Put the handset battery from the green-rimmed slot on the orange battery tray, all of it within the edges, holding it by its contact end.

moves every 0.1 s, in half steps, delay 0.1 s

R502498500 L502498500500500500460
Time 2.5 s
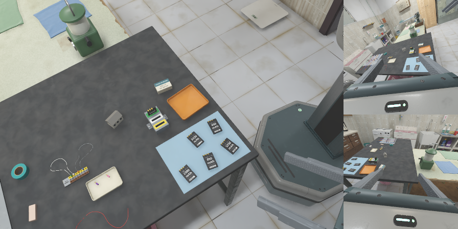C560 R500661473424541449448508585128e614586541 L537647288419527553559529575128e629704264

L494500506500500500460
L481506519500500500460
L461514535500502498471
L446522552500504494500
L430530565500506490500e441500532
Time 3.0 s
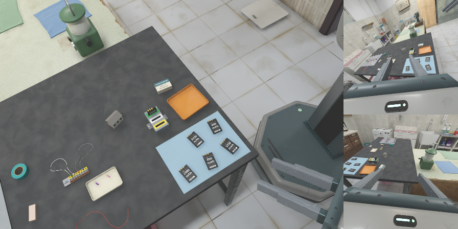C560 R500661473424541449448508585128e613586541 L533648292420527553560529575060e626705265

R504498500 L421538575500508488500e433498539
L415544579499510486500e428498545
L413548581497510486500
L413552581497510486500
L413554581497510486500
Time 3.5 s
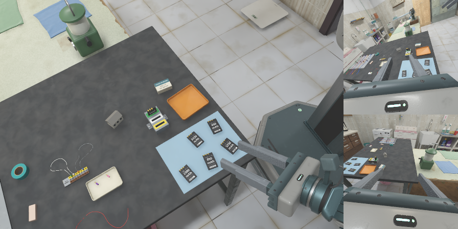C560 R500661473424541449448508585128e614586541 L518656305426534558566524571060e613704272

L413556579499510486500e436494552
L413558577499510486500e438494554
L413560577500510488500e438492556
L415564577497510486500e442488554
L417564577497510486500e442484554
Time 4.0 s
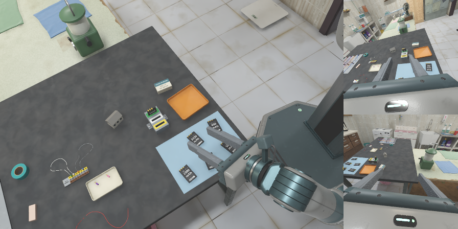C560 R500661474424541449448508585128e614586541 L498669324435542563574517565060e601703283

L417566577497510486500e442480554
L419568577497510486500e440478554
L419568577497510486500e440474556
L421568577497510484500
L423568577497510482500
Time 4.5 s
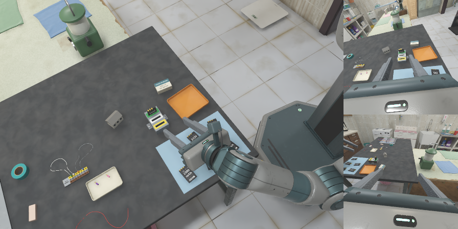C560 R500661474424541449448508585128e614586541 L480683340445549567581510558060e588699294

L431568575497510482500
L439564570499510484500
L450554560500508488500
L464542547
L477528531
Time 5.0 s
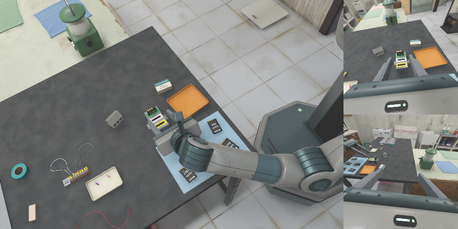C560 R500661474424541449448508585128e614585541 L467696355457556571586501552060e576690304

L489514516
hold
L500500502500500500500
L502498500
hold
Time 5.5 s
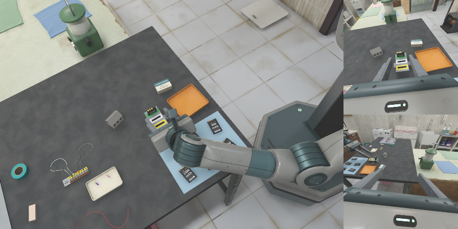C560 R500661474424541449448508585128e614585541 L464699358457556571586500552060e574688307

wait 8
L504496498
L506494498
Le498500508
hold
hold
hold
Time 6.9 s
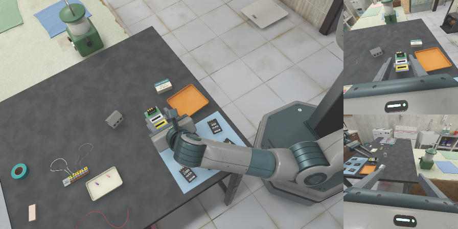C560 R500661474424541449448508585128e614585541 L465699358457556571586500552060e574688308

L502500500
L494510512
L485520525
L479526537
L477528539
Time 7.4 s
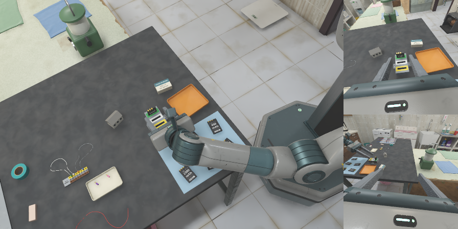C560 R500661473424541449448508585128e614585541 L463700360458556571586500551060e573688309

L481524533
L487518523
L494510512
L498504506
hold
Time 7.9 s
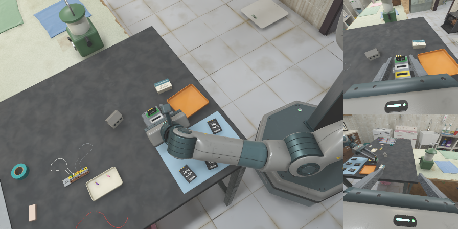C560 R500661474424541449448508585128e614585541 L459706366458556571586500551060e571686314

hold
hold
L504496500498500500460
L504496500498500500460
L504496500500502500460
L504498500500502500490
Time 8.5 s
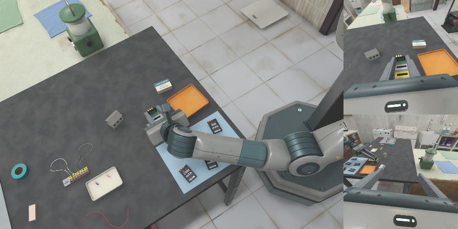C560 R500661474424541449448508585128e614585541 L459706366457557570586500552033e571686314

L504498498500500500490
L504496498500500500490
L504490498
L504480500
L504468500
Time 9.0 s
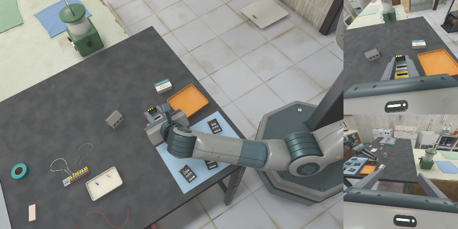C560 R500661474424541449448508585128e614585541 L459705366458557571586500551033e571686314

L504458500
L504452500494504502500
L506450500486510503500
L510458500474518505500e472452499
L514466501466522505500
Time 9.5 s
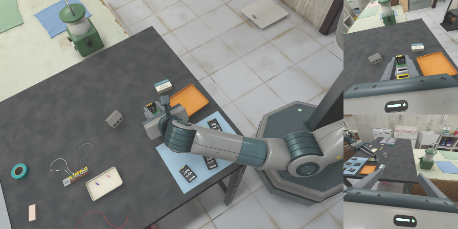C560 R500661474424541449448508585128e614585541 L460697366459559569587503548033e569683313

L518476503462526507500
L520480503460526508500
L522484503462528507500
L524486503462528507500
L526488505460528508500
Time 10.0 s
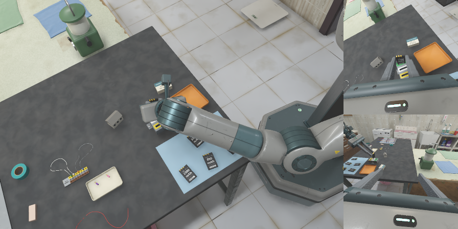C560 R500661474424541449448508585128e614586541 L463693367467574558594519529033e564673312

L528488507460528508500
L532490511460526508500
L534492511460526508500
L534496511460526508500
L536498511460528506500e489478518
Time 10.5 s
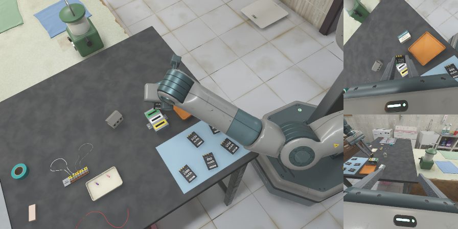C560 R500661474424541449448508585128e614586541 L469692369472587541596529504033e561666313

L537498513460528506500e489478520
L537500515462528507500e490476508
L537500515460528508500e490468502
L539502513460528508500e490466498
L539506515462526505500e490464500
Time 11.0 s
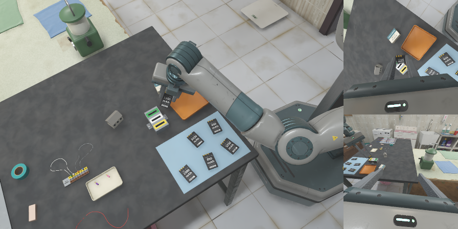C560 R500661474424541449448508585128e614585541 L475692372473594520592531476033e559662314

L539508515462526505500e490462500
L537510515462526507500e488464506
L537510515460528508500e488462508
L535514515460528508500e488460510
L535514513460528508500e489462514
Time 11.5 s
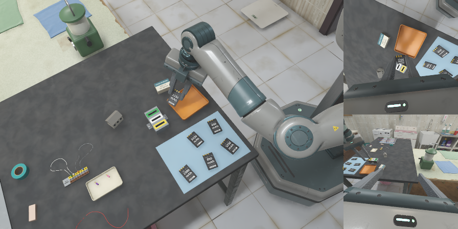C560 R500661474424541449448508585128e614585541 L482694375469595499583526452033e557655314

L533518513462526505500e489460518
L533520513462526505500e489458522
L528522511460526506500
L526524511460528508500
L524530511460528508500
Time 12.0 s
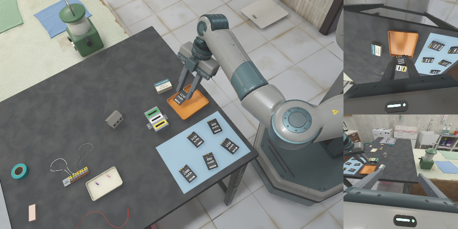C560 R500661474424541449448508585128e614585541 L488699378463590479571513431033e555647317

L524536511462526507500
L520546509472518505500
L516552507482512503500
L512542504
hold
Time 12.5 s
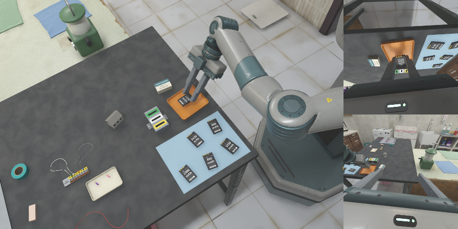C560 R500661474424541449448508585128e614585541 L492708380455583466560500420033e554647323

hold
hold
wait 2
L502502500
L502506500502500502500
L502510500
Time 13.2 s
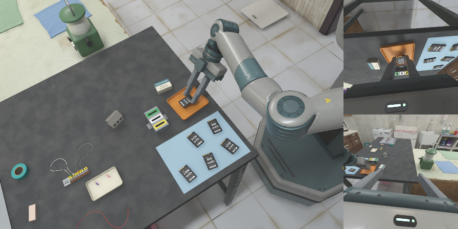C560 R500661474424541449448508585128e614585541 L493710380455583466559499420033e555648324

L502510498
L502510498
L502510498
L502510500
L502508500
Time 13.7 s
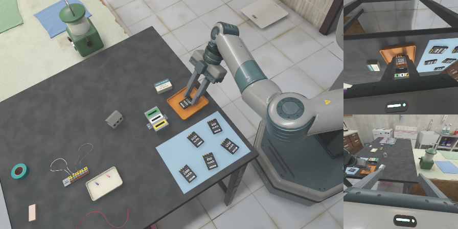C560 R500661474424541449448508585128e614585541 L492712380454583467559500420033e555650324

hold
L504502498
hold
hold
hold
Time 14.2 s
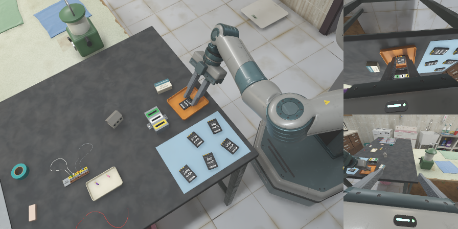C560 R500661474424541449448508585128e614585541 L492714380454582467559501419033e555651324

L502498500500500500521
hold
L502498500
hold
L502496500
L504482502
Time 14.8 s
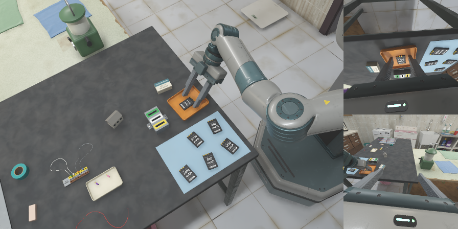C560 R500661474424541449448508585128e614585541 L492714380454582467559500419054e555651324

L508462504
L514432507
L522410511e488432506
L527398517e488414508
L529400519e489394514
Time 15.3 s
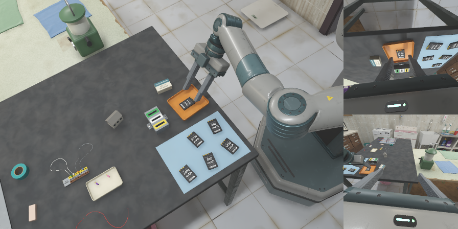C560 R500661474424541449448508585128e614585541 L495703382454582467559501419054e554645324

L527416517e493408514
L523436513e497426514
L516460507e498456512
Le500474506
Re496502502
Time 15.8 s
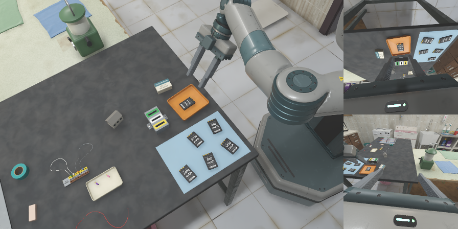C560 R500661474424541449448508585128e614585541 L499689385454582467559500419054e553628325

L502496498
hold
R502498498
hold
hold
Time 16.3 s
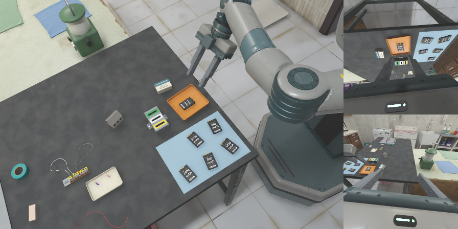C560 R500661474424541449448508585128e614585541 L499689385454582467559500419054e553626325

hold
hold
hold
hold
hold
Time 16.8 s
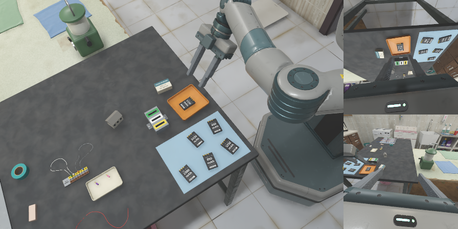C560 R500661474424541449448508585128e614585541 L499689385454582467559500419054e553626325

done
